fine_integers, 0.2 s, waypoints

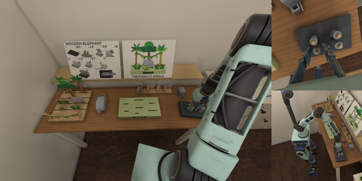R 464 -161 71, -1 0 -100, 13 -99 0, 40. Base. Camera -6 153 747, 61 15 -78, 24 -97 0
46359,-16140,7083,-31343,-2100,163,4030,0,0,0

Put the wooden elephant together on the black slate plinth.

46359,-16139,8883,-31349,-2123,142,4030,-1,1,1
